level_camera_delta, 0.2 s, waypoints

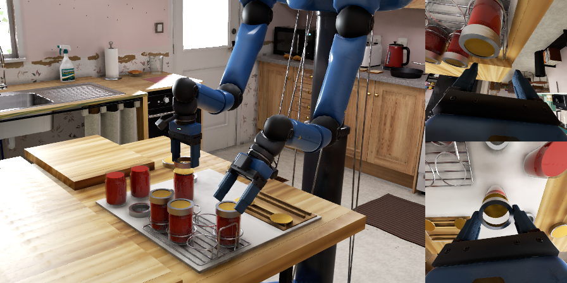R -77 527 1472, 0 100 0, -76 0 65, 69. L 50 518 1150, -56 73 -39, 57 0 -82, 77. Base. Camera 669, 0 30 95, 100 -1 0

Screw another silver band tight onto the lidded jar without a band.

R497503497500500500494 L500500500 B500500500
